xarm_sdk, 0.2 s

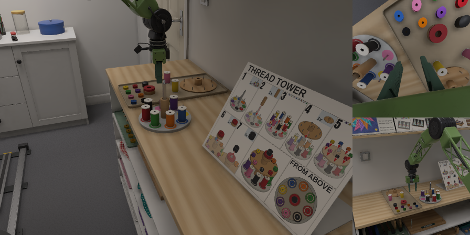R 909 83 916, 0 0 -100, 24 97 -1, 44. Base. Camera 535 -995 1369, 34 81 -48, 92 -39 0
arm.set_servo_cartesian([909.5, 82.8, 916.3, -179.7, -0.2, 166.0])
arm.set_gripper_position(357)
base.move(0.0, 0.0, 0.0)

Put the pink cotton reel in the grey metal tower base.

arm.set_servo_cartesian([934.6, 128.4, 914.3, -179.7, -0.3, 166.5])
base.move(0.0, 0.1, 0.0)
